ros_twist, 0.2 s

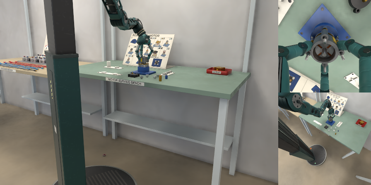R 502 292 964, 0 0 -100, -69 72 0, 58, tips 0 -36 152, 32 18 152, -34 20 152. Base. Camera -343 -1164 1166, 47 84 -26, 87 -49 0

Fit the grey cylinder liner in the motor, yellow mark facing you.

twist: {linear: {x: 0.001, y: 0.000, z: -0.023}, angular: {x: 0.00, y: 0.00, z: 0.00}}
gripper: {position: 0.043}
thumb: {thumb_x: 0.000, thumb_y: 0.000, thumb_z: 0.000}
index: {index_x: 0.005, index_y: 0.000, index_z: 0.000}
middle: {middle_x: 0.000, middle_y: 0.000, middle_z: 0.000}
cmd_vel: {linear: {x: 0.000, y: 0.000}, angular: {z: 0.00}}
